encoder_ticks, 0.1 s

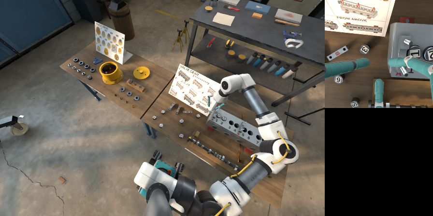R joints 105 33 -91 78 -83 97 -12, 605 -113 211, 0 -1 -100, -54 -84 0, 38, tips 0 -25 200, 22 13 200, -22 13 200. Torso joints 308. Base. Camera 93 22 1012, 39 21 -90, 46 -89 0
3242,2418,1010,2931,1107,3148,1912,38,0,-25,200,22,13,200,-22,13,200,308,0,0,2048

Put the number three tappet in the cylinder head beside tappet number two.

3171,2377,995,2941,1063,3078,1727,38,0,-26,200,22,13,200,-22,13,200,308,0,0,2048
